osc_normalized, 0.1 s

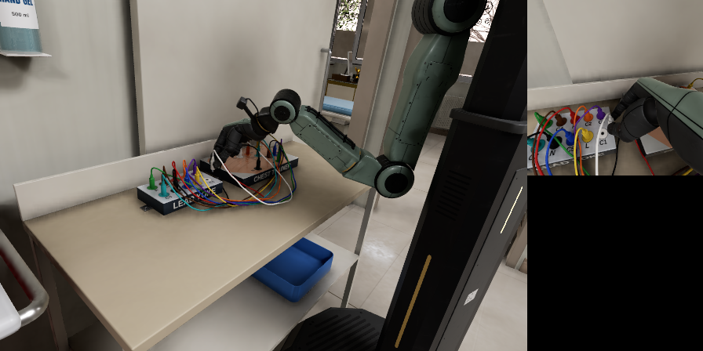R 404 390 89, 7 54 -84, 99 -16 -2, 0, tips 17 43 148, 22 68 151, 8 54 76, -13 52 68. Base. Camera -378 748 424, 76 -51 -40, -52 -85 9

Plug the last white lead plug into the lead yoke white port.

[0.006, 0.004, -0.010, 0.010, 0.003, -0.017, 1.00, 0.000, -0.016, 0.006, -0.003, 0.019, 0.006, 0.000, 0.000, 0.000, 0.000, 0.000, 0.000, 0.000, 0.000, 0.000]
